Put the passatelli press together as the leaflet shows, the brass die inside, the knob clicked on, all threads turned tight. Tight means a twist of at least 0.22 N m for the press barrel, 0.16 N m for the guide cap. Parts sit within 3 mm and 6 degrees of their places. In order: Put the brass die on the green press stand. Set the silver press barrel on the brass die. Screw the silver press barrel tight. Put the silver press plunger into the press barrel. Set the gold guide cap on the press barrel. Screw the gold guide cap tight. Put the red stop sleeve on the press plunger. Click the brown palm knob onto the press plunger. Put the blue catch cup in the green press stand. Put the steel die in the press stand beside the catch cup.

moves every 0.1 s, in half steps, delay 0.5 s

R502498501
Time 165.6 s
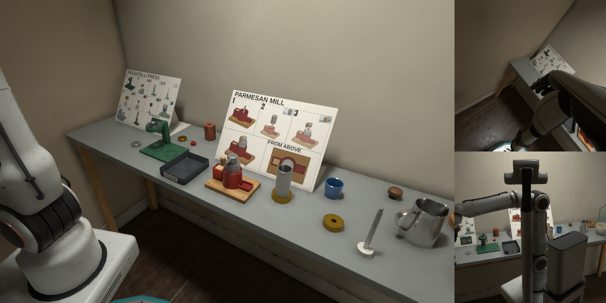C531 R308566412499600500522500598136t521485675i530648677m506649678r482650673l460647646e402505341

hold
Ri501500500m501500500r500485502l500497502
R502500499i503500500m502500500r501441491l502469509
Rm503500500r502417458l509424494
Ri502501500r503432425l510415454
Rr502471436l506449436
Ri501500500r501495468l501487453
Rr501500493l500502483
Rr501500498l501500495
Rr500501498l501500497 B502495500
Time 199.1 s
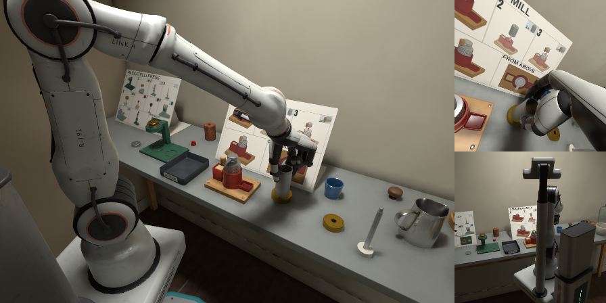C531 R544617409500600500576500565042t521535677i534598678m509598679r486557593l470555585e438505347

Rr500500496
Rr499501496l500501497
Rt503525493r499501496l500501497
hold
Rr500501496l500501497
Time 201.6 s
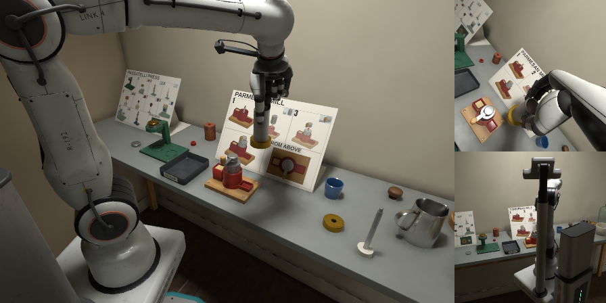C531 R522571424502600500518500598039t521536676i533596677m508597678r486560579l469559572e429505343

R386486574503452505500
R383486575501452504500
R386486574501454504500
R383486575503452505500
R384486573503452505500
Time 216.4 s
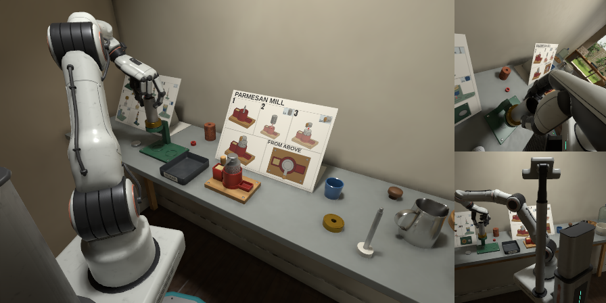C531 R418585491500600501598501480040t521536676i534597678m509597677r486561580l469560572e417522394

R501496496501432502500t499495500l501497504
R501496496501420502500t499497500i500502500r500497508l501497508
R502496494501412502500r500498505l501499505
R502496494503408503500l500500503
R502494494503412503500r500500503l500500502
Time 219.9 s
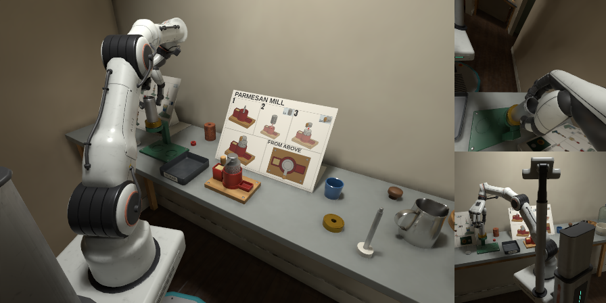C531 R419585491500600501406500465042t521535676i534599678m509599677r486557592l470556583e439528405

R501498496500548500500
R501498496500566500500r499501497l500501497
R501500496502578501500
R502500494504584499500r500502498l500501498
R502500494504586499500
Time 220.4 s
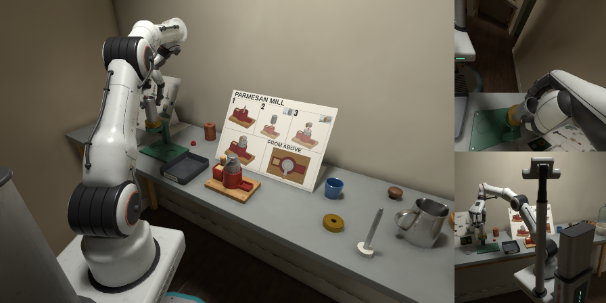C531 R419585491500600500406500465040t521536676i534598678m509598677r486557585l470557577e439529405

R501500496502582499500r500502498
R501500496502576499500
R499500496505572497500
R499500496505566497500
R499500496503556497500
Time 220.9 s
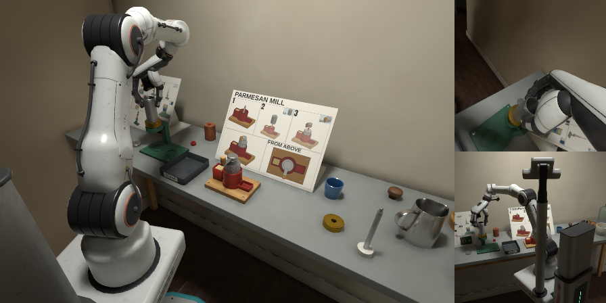C531 R419585491500600498403501526040t521536676i534598678m509598677r486559581l469559573e439516387

R501500496502552499500
R501500496501550498500
R501500496501550496500
R499502496501550496500
R499500496501550498500
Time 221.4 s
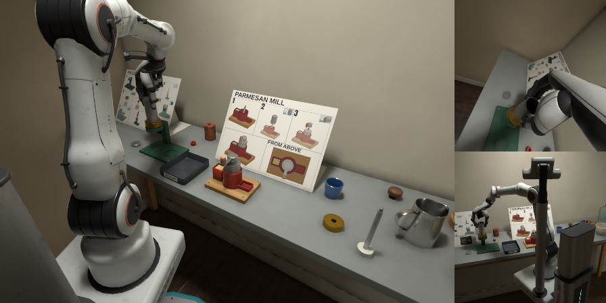C531 R418585491499600499444500583040t521536676i534597678m509598677r486560579l469559572e435507365

R501500498499550498500
R501502498499552498500
R501502498499556498500
R501500498499558498500
R501500498499566496500
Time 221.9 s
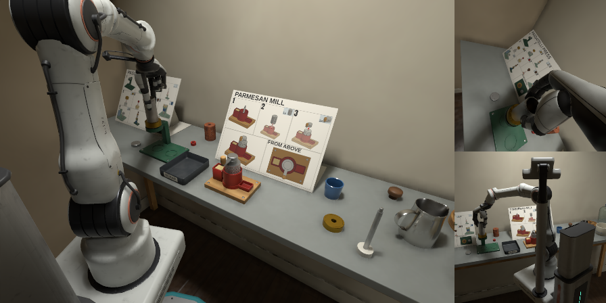C531 R418585491499600500489500599040t521537676i534598678m509598677r486560579l469559572e433506357

R501500498499582496500m499491497r499501500
R501500498499592498500
R502500501499592498500
R502500501497590497500
R502500501497586497500
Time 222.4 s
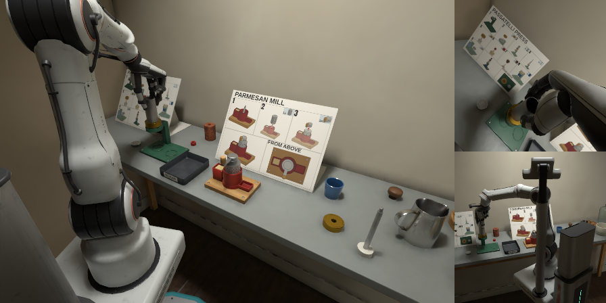C531 R418585491499600500539500592040t522537676i534598678m509598677r486560579l469559572e431506358

R502500499496584499500
R502500499498572499500
R502500499498558499500t500514497i499495499m500494498
R502500499496532499500t500505499i500498499m500498499
Rt500499500i500501500m500501500
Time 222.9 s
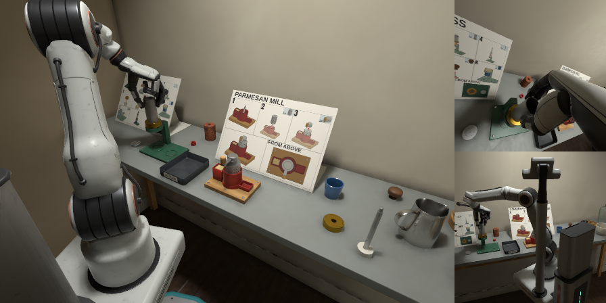C531 R418585491499600501594500534040t522536676i534597678m508597677r485561580l469559572e423512377

R503500497498496499500t501499500i500501500m500501500
R503498497500488500500t501498500i500502500m500502500
R503498497500472500500t500498500i500503500m500502500
R501498496500452500500t500497500i500504500m500504500
R501496496499432502500t500497500i500502500
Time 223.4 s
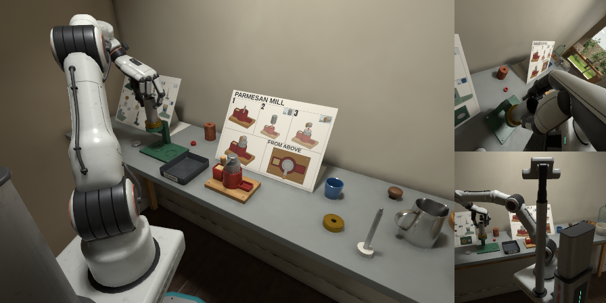C531 R418586491500600501597500477041t521536676i533598678m508598677r485561580l469559572e417523395

R501496496501420502500r500500501l500500501
R501496496503414503500i500501500m500501500r501498506l499500504
R500496494503410503500r501498505l500497507
R502494494503412503500r501498509l500498504
R501494496503418503500m500501500r500499507l502497505
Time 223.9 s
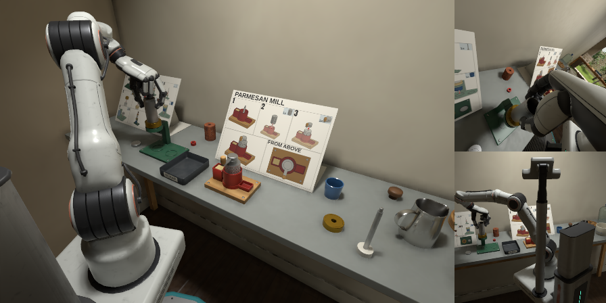C531 R418586491501600499600499498048t522532676i534602678m508601677r485561580l469559572e418519390

R501496496503424503500r499499507l502498504
R501496496503430503500t500499500r499500503l502498504
R503496497505440504500r500500502l501500503
R505496497505448504500r500500501
R503496497503452503500
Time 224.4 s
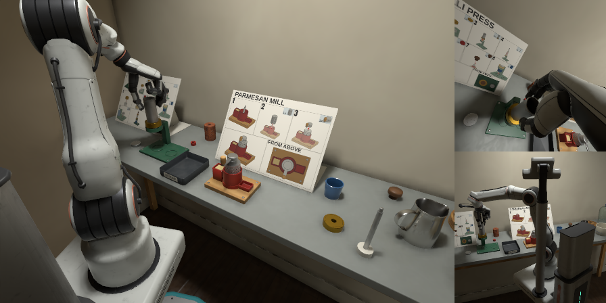C531 R418586491500600498570501571052t522530676i534603678m508603677r486558587l468557579e427508367

R502496499501452502500l500500501
R502496499501452504500
R504496501501452504500
R502496499501450502500
R502498499501450502500
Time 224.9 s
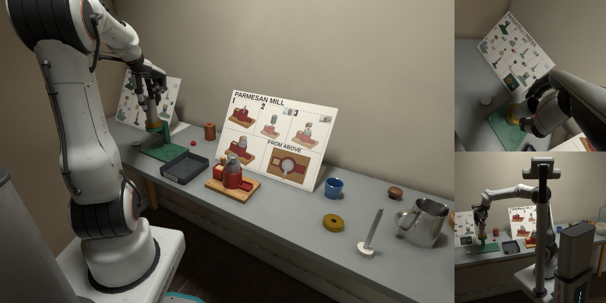C531 R418586491501600499515501599053t522529676i534603678m508604677r486558594l470555584e432506357

R502498499501448504500
R502498501499442504500
R502496501499440504500
R502498501499436504500
R501498498499428504500
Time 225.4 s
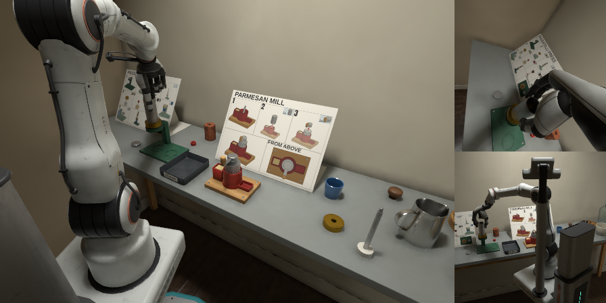C531 R418586491501600500469501595053t522529676i534603678m508604677r486557594l470555585e434506359

R501498498498422501500
R502498501498418501500
R502500501497418503500
R502500501495420503500t500502500i500499500m500498500
R500498500496430501500t500508500i500493500m500493500
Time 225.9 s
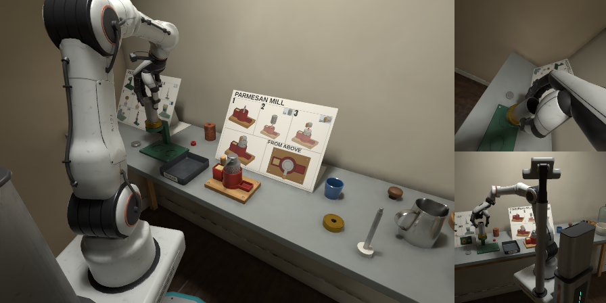C531 R419586491501600501423500564053t522529676i534603678m508604677r486557594l470555585e437509372

R498500499496444501500t500502500i500498500m500498500
R499498498496464501500t500504500i500499500m500499500r500500499l500500499
R501500498496484499500t500509498i499497499m500497499r500500496l501501496
Rt501518497i499492499m500492498
R499498496498498499500t501516497i499491499m500492498r500500496l501501496
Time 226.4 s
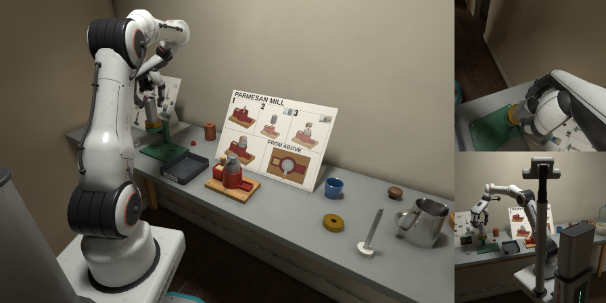C531 R419586491500600502400500493053t522529676i534603678m508604677r486557594l470555585e440521395

Rt501516496m500492498r500500496l501501496
Rt501517496i499491498m500492498r500500496
R501498496500504500500t501519495i499490498m500492498r500501496l500501497
R501500496500524500500t502520495m500491498r500501496l500501497
R501500496500546500500t502521495r500501496l500501497
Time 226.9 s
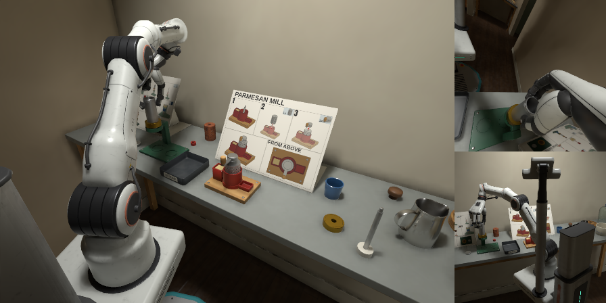C531 R419586491500600501407500464040t522537676i533599677m508599677r486557591l470556581e439529405

R501498496500566500500m500491497r500501496l500501497
R501500496502576501500
R501500496502584499500r499502498l500501498
R501500496504586499500
R499500496504582499500
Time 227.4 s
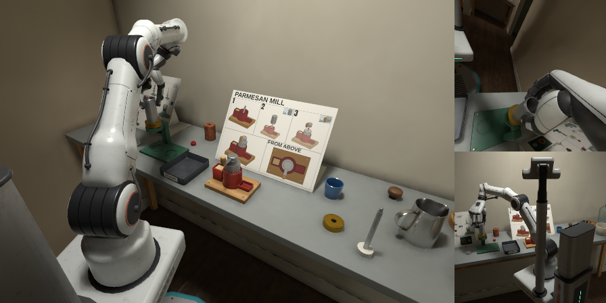C531 R419586491500600500404500471039t521537676i533597678m509598677r486558585l470558576e439527404

R500500494504578499500r500501499
R501500496505572497500
R501500496505566497500
R499500496503560497500
R501502496501556498500
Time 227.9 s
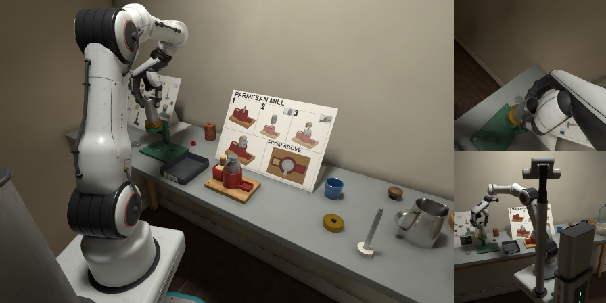C531 R419586491500600498408501540039t521537676i534597678m509597677r486560580l469559572e438513382

R501502496501552498500
R501502496501548496500t504521495
R501502496501548496500
R501502498501548496500
R499502498501550498500
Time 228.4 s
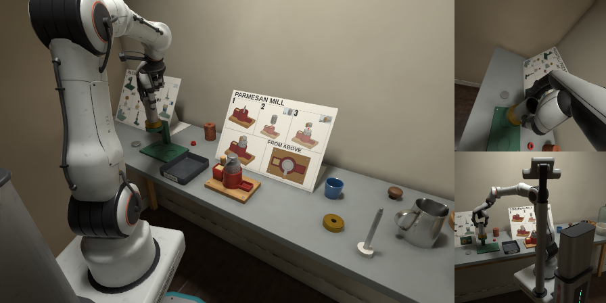C531 R418586491499600499452501588039t521537676i534597678m509598677r486561580l469559572e435507363

R499502498501550498500
R501502498499552498500
R501502498499556496500
R501502498499560496500
R501500498499554498500
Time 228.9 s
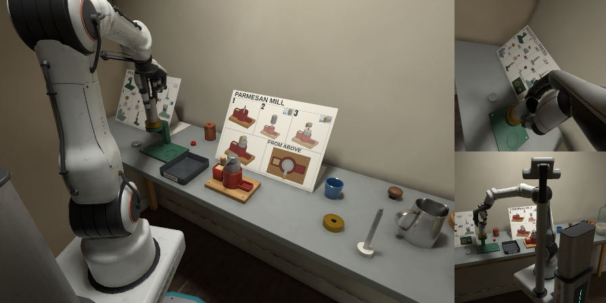C531 R418586491499600500498500600039t522537676i534598678m509597677r486561580l469559572e433506357

R502500501499540498500
R502500499499534498500
R502500499499532498500
R502500499498532499500
R502500499498534499500t508521494
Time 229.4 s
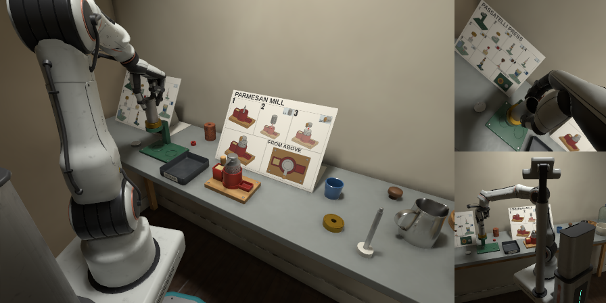C531 R418586491499600501548500588039t522537676i534598678m509598677r486561580l469559572e430506360

R505500497498526499500
R503500497498518499500
R503500497498514499500t511521495i498490497m499490497
R502498499500500500500
hold
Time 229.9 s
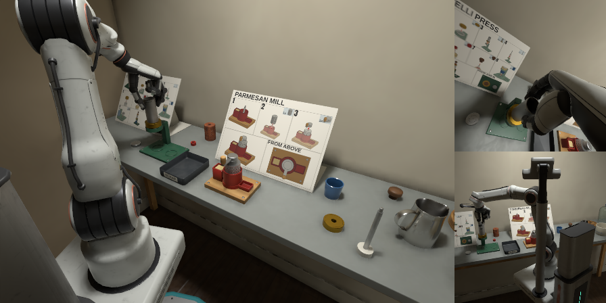C531 R418586491500600501574500567039t518538676i534597678m509598677r486561580l469559572e427508367

Rt512521495
hold
hold
Rt512520495m500492498
Rt506510498i499495499m500496499
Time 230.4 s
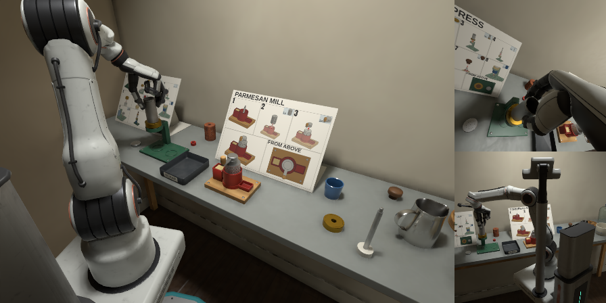C531 R418586491500600500581500558038t518537676i535597678m508597677r486561580l469559572e426509370

Rt499500500i500501500m500501500
Rt500499500
Rt501499500i500502500m500502500
R501498498t501499500i500502500m500502500
Rt501497500i500503500m500503500
Rt502493500i499505500m500506500r500497504l500499502
Rt503494500m500504500r500497509l501497508
Rr500497509l501498505
Rm501501500r500499503l501497505
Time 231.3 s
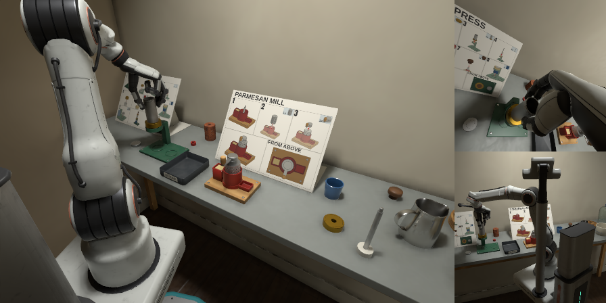C531 R418586491500600500582500558044t518534676i535600678m508599677r486561580l469559572e426509370

Rr500500503l501498504
Rr500500503
hold
Rr500500503l500500502
hold
R501480498l500501502
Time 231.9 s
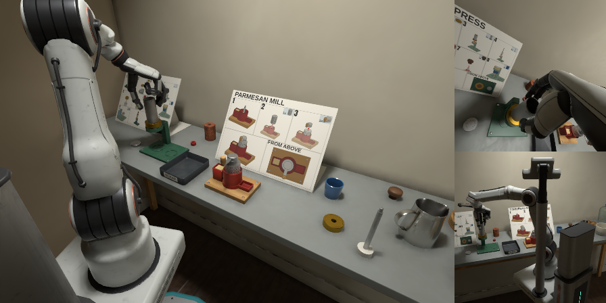C531 R418586491500600500582500558055t520528676i534605678m509604677r486557588l469556579e426509370

R501454498
R508432494500502500500t501505500i500495500m500494500
R516424486500506500500t501511500i500489500m500489500
R543444464500512500500t501511500i500489500m500489500
R578480437500520500500t500509500i500489500m500489500
R601506421500526500500t500507500i500496500m500496500
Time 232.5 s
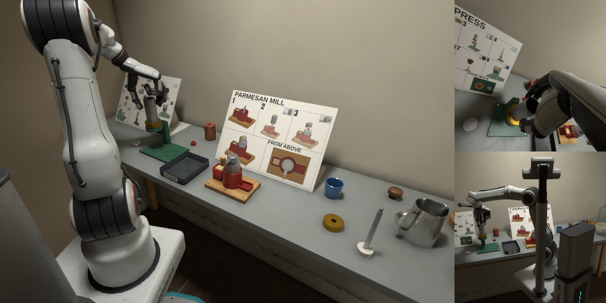C531 R418585491500600500582500558056t521528676i534605678m509605678r486557593l469555584e426509370

R605510415498528499500t500501500i500496500m500496500
R603508415498528499500t500502500
R605510413499528498500i499499500
R605510415497528497500t500509498i499496499m499496499r500501497l501500498
R604510417497530497500t499500500i500499500m499500500r500500501l501500500
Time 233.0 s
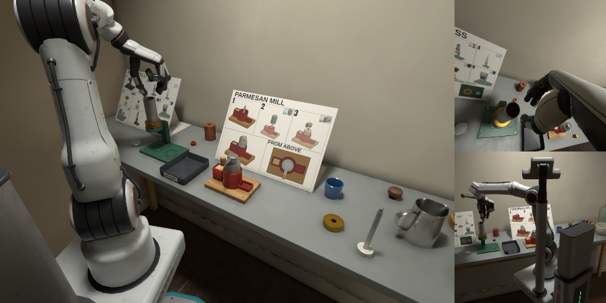C531 R427571484500600501587500550031t522540676i534592678m509592678r486557593l469555585e429507363

R607510416497530497500t500505499i500497499m500497499r500500499l500500499
R605510415497528497500t500497502i500502501m500502501r500500502l500500501
R605510415497528497500t500498501
R605512415497528497500
R605512415497528497500
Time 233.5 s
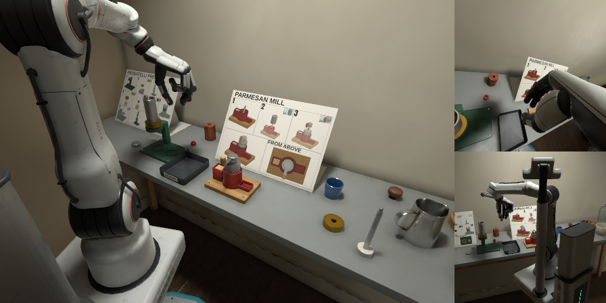C531 R455573461499600502597501526021t522545676i533588678m509587677r486557593l470556584e434505344

R602510417497528497500
R602510417497528497500
R605512415497530495500
R604512417497530495500
R604510417497528497500
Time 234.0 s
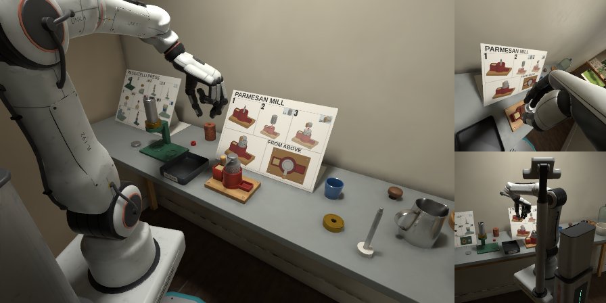C531 R484576439498600501600502500022t521544677i533588678m509588678r486557594l470556584e431506332

R602510417497528497500
R604510417497528495500
R604512417497528495500
R605512415497528495500
R602512417497528495500
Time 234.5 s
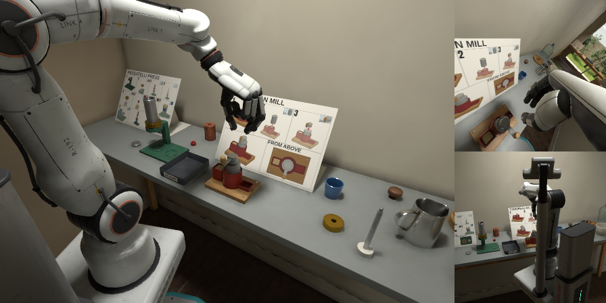C531 R512579416498600501596502474023t521544677i533588678m509588678r486557594l470556584e426506332

R605512415497530497500
R604512419497528497500
R606512418497528495500
R605512415497528495500
R602510417497528497500
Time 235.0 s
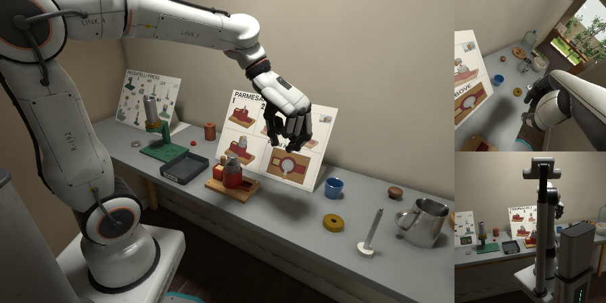C531 R540582394498600501587502450023t521544677i533588678m509588678r486557594l470556584e430505342

R598510419497528497500
R588512429499524498500
R564518449499518498500
R535526470497512495500
R514524487497506495500
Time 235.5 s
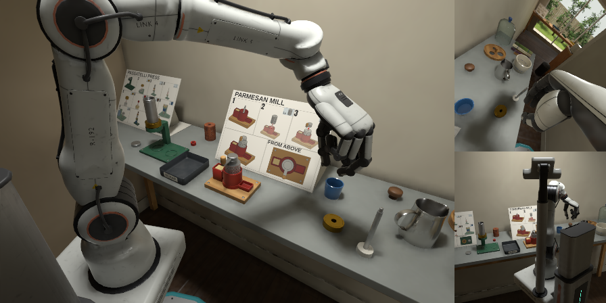C531 R568585371499600501571502429023t521544677i533588678m509588678r486557594l470556584e448506351

hold
hold
hold
hold
hold
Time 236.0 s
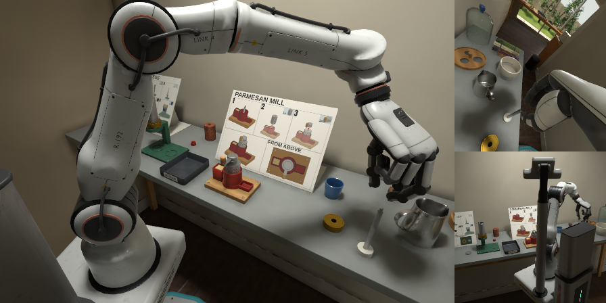C531 R588589356499600501556502417023t521544677i533588678m509588678r486557594l470556584e467512354

R498498501
R495498503
hold
hold
hold
R499518496
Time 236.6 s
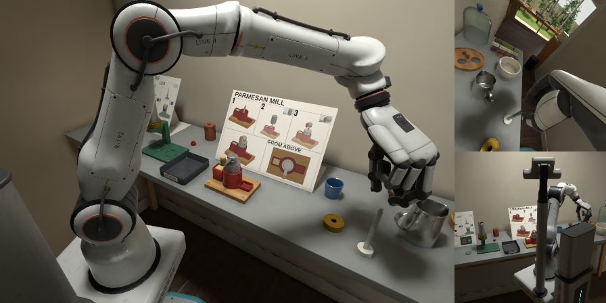C531 R589591355500600500555500417023t521544677i533588678m509588678r486557594l470556584e468512354

R498538493
R498546493
R497542495
R497540497
R496536499
R498532501
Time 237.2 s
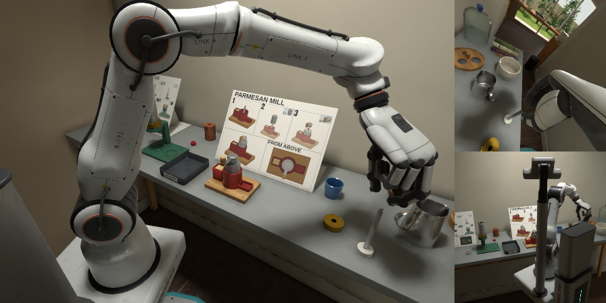C531 R589592355500600500555500417023t521544677i533588678m509588678r486557594l470556584e468512354

R498528501
R498516501
hold
hold
R498498499
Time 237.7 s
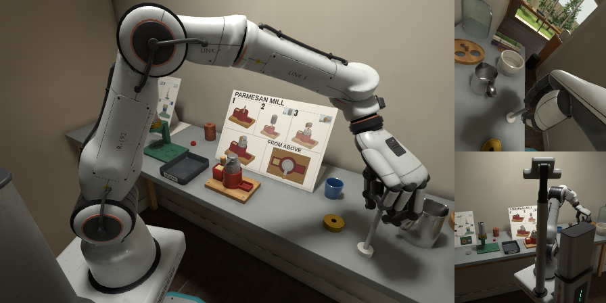C531 R589604354500600500555500417023t521544677i533588678m509588678r486557594l470556584e470513354

hold
Rt500506500i500494500m500495500
hold
Rt500505500i500494500m500494500
Rt500505500i500494500m500495500
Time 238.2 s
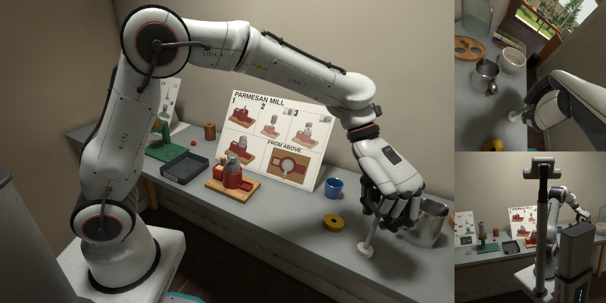C531 R589609354500600500555500417023t521544677i533588678m509588678r486557594l470556584e471514354

Rt500504500i500494500m500495500
Rt500505500i500493500m500494500
Rt500505500i500494500m500494500
Rt500502499i500497499m500499499
Rt501508497i499496498m500498498r500500497l500500498
Rt501514495i498495497m500495496r500500496l501500496
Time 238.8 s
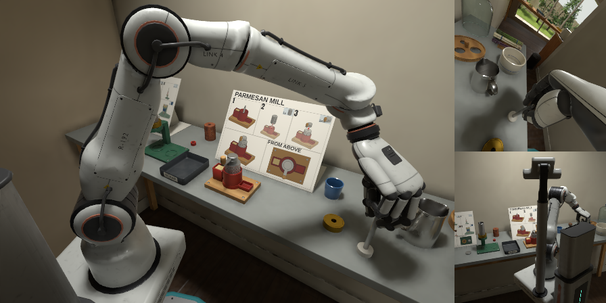C531 R589609354500600500555500417007t521552677i534580679m509581678r486557594l470556584e471514354

Rt502515495i498494497m500493496r500500496l501501496
Ri498493497r500500496l501501496
Ri498492497r500500496l501501496
Rr500500496
Rr499501496l500501497
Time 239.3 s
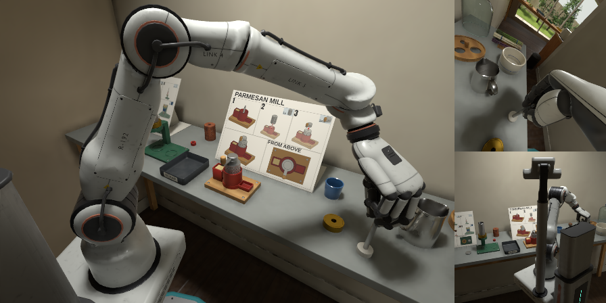C531 R589609354500600500555500417000t521555676i534575678m509577678r486557592l470556583e471514354

R495482503500498500500r499501496l500501497
R490456507500492500500
R479426515500486500500r500501497l500501497
R468402524501480498500
R454394537501474498500
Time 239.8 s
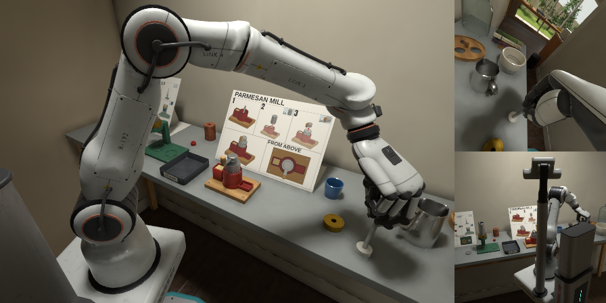C531 R589609354500600500555500417000t522556676i534575678m509577677r486557586l470557577e471514354

R436398551500472500500r499502499l500501499
R420414563500470500500
R409434572500470500500
R401450578500470500500r500502499
R398462581499470502500
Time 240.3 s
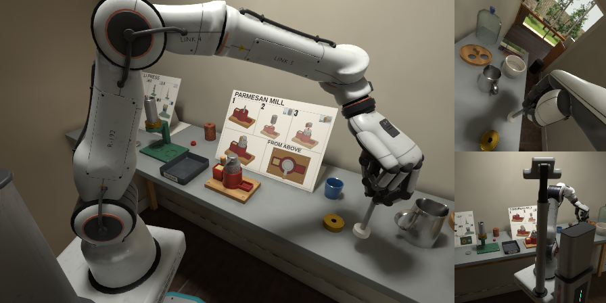C531 R584591358501600500565499424000t522556676i534575678m509577677r486558581l469559573e462510353

R396470583501470502500
R396474583501472502500
R395474585501472502500
R398474583501472502500
R397474585501470502500
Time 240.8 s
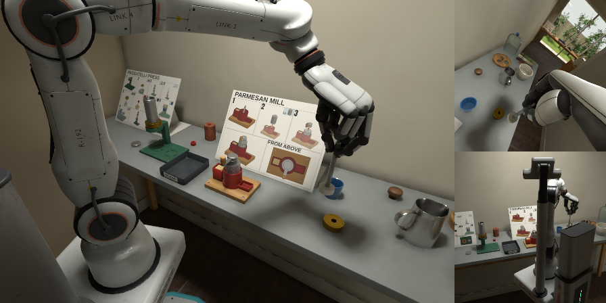C531 R560572376503600499584497445000t522556676i534575678m509577677r486561580l469560572e438505347

R396474583501470502500
R398474583503472503500
R398474583503472505500
R395472585501470504500
R397474585501470502500
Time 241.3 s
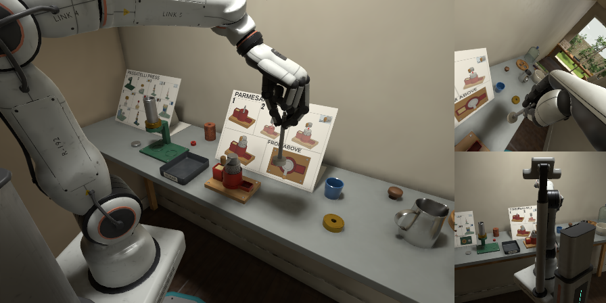C531 R532565399505600499595495469000t522556676i534575678m509577677r486561579l469560572e423506335

R397474585503470503500
R397474585503470505500
R398474583501470504500
R395474585501470502500
R395474585503470503500
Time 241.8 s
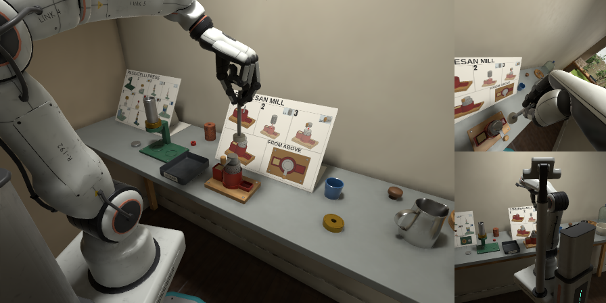C531 R504557421506600500600494496000t522556676i534575678m509577677r486561579l469560572e424508325

R399476584503472505500
R399476584503472505500
R397474585503470503500
R395472585503470503500
R398474581501470502500
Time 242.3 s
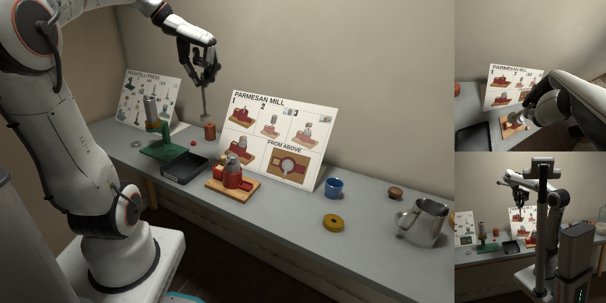C531 R475550444507600502597493523000t522556676i534575678m509577677r486561579l469560572e432507328

R398474583501470502500
R399476584504472501500
R402476581506472502500
R413478571503474503500
R430486557503480503500
